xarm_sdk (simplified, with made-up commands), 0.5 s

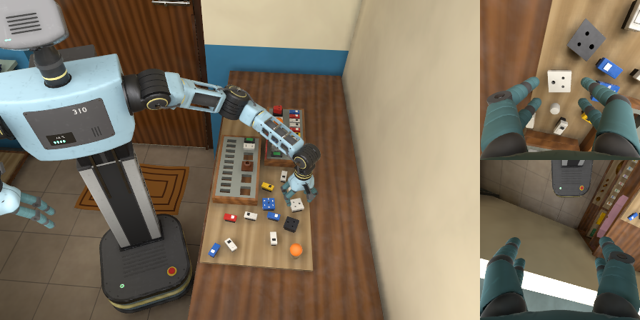R 380 -130 427, 0 0 -100, 0 100 0, 112, tips 19 -66 131, 19 66 131, -19 66 131, -19 -66 131. L 297 646 82, 0 0 -100, -9 -100 0, 60, tips 18 38 131, 19 -38 131, -19 -38 131, -19 38 131. Base. Camera 926 226 1132, -62 20 -76, 30 95 0
right.set_servo_cartesian([379.9, -129.5, 427.3, -180.0, -0.1, 180.0])
right.set_gripper_position(850)
right.move_thumb(18.6, -65.9, 131.1)
right.move_index(18.6, 65.7, 131.2)
right.move_middle(-18.6, 65.7, 131.2)
right.move_ring(-18.6, -65.7, 131.2)
left.set_servo_cartesian([297.5, 645.5, 81.5, 179.9, -0.2, -4.9])
left.set_gripper_position(457)
left.move_thumb(18.4, 38.2, 131.3)
left.move_index(18.6, -38.0, 131.2)
left.move_middle(-18.6, -38.1, 130.9)
left.move_ring(-18.6, 37.8, 131.1)
base.move(0.0, 0.0, 0.0)

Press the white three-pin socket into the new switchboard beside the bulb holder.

right.set_servo_cartesian([380.0, -129.5, 427.2, -180.0, -0.1, 180.0])
right.move_thumb(18.6, -65.8, 131.2)
left.set_servo_cartesian([297.8, 646.8, 39.3, 179.8, -0.2, -4.9])
left.set_gripper_position(443)
left.move_thumb(18.4, 35.3, 131.3)
left.move_index(18.6, -35.2, 131.2)
left.move_middle(-18.6, -35.1, 131.0)
left.move_ring(-18.6, 34.9, 131.2)
